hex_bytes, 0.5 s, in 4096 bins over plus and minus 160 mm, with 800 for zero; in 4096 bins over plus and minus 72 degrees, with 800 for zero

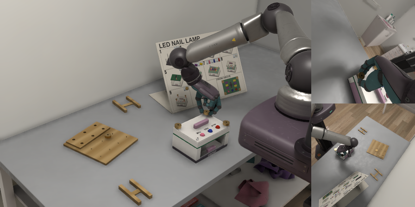R 218 783 1345, -1 100 1, 99 1 -17, 17, tips 15 31 124, 24 63 125, 7 63 124, -9 40 59, -21 40 54. Base. Camera 891, 2 49 87, 100 -3 0

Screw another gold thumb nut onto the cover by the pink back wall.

7FF8057F77FD800CF9F968008008008008008008008008007F58157E97FA80F7F0800800800
